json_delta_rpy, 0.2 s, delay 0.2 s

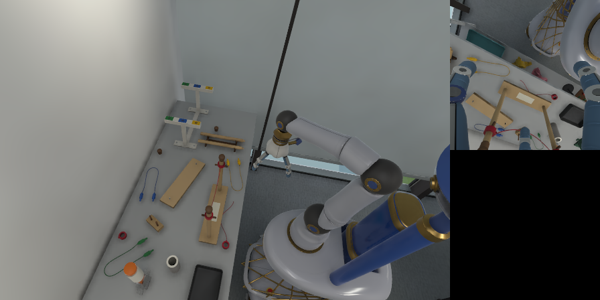R 262 -190 332, 0 0 -100, 0 100 0, 142, tips 0 -82 147, 71 41 147, -71 41 147. Base. Camera 377 451 1175, 9 -62 -78, -98 -20 5

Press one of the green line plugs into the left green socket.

{"base": {"forward": 23.9, "left": 18.9, "turn_left": 0.4}}
